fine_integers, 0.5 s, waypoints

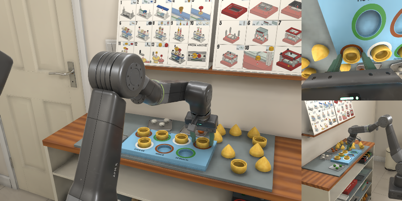R 616 -254 874, 30 -6 -95, 20 98 0, 58. Base. Camera -307 -278 1385, 91 22 -35, 22 -98 -4
61590,-25448,87365,2907,28138,-413,5773,0,0,0

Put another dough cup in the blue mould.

62609,-30307,92438,2877,27932,-482,5773,4,1,0
